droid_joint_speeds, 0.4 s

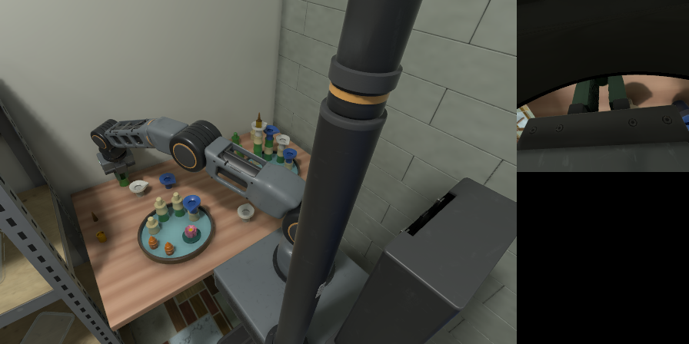R joints -24 68 41 -7 57 27, 685 258 52, 25 0 -97, 0 -100 0, 15. Torso joints 518. Base. Camera -175 357 704, 59 -48 -65, -61 -79 4

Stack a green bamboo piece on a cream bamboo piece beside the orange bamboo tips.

[-0.07, -0.64, 0.81, -0.03, -0.16, 0.11, 0.90, 0.000, 0.000, 0.000, 0.000]
